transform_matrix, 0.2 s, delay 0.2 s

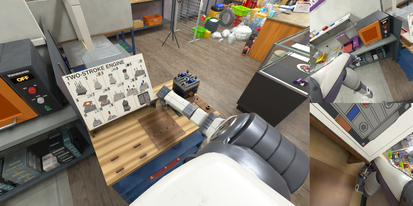R 529 -555 0, -22 -22 -95, 90 -41 -11, 11, tips 18 29 107, 17 66 108, 7 44 74, -10 40 66, -22 39 60. L 395 467 514, 0 -17 -98, -100 -1 0, 96, tips 15 12 123, 21 -106 124, 4 -106 125, -13 -107 122, -28 -104 102. Base. Head -44 47. Camera 107 -56 725, 49 -48 -73, -70 -72 0
right matrix: 0.370 0.903 -0.218 0.529 0.883 -0.415 -0.222 -0.555 -0.291 -0.110 -0.950 0.000; gripper: 0.011; thumb: 0.018 0.029 0.107; index: 0.017 0.066 0.108; middle: 0.007 0.044 0.074; ring: -0.010 0.040 0.066; little: -0.022 0.039 0.060
left matrix: 0.005 -1.000 0.002 0.395 -0.985 -0.006 -0.173 0.467 0.173 -0.001 -0.985 0.514; gripper: 0.096; thumb: 0.015 0.012 0.123; index: 0.021 -0.106 0.124; middle: 0.004 -0.106 0.125; ring: -0.013 -0.107 0.122; little: -0.028 -0.104 0.102
base: 0.000 0.000 0.000
head: -0.770 0.819

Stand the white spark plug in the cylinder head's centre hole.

right matrix: 0.370 0.903 -0.218 0.529 0.883 -0.415 -0.222 -0.555 -0.291 -0.110 -0.950 0.001; gripper: 0.002; thumb: 0.018 0.034 0.107; index: 0.018 0.057 0.108; middle: 0.007 0.044 0.073; little: -0.021 0.040 0.060
left matrix: 0.005 -1.000 0.002 0.396 -0.985 -0.006 -0.173 0.467 0.173 -0.001 -0.985 0.514
